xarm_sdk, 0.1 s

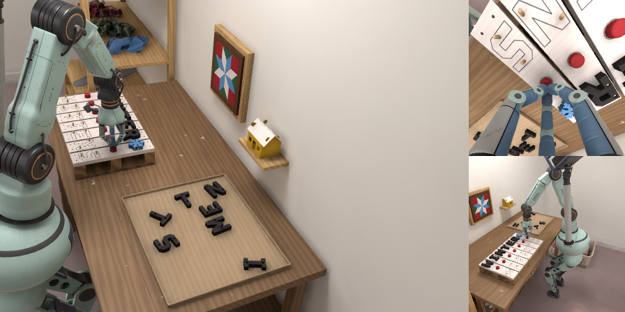R 265 246 115, 0 0 -100, 96 30 0, 0, tips 0 -6 148, 8 5 148, -7 4 148. Base. Camera -56 -1130 1077, 42 70 -58, 89 -45 9
arm.set_servo_cartesian([265.4, 245.9, 114.9, -179.9, 0.0, 107.2])
arm.set_gripper_position(0)
arm.move_thumb(0.0, -6.5, 147.6)
arm.move_index(7.5, 4.7, 147.6)
arm.move_middle(-7.2, 4.5, 147.8)
base.move(0.0, 0.0, 0.0)

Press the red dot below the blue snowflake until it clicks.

arm.set_servo_cartesian([265.4, 245.9, 113.9, -179.9, 0.0, 107.2])
arm.move_thumb(0.0, -0.5, 144.7)
arm.move_index(1.8, 0.8, 143.5)
arm.move_middle(-1.3, 0.6, 143.7)
base.move(0.0, 0.1, 0.0)
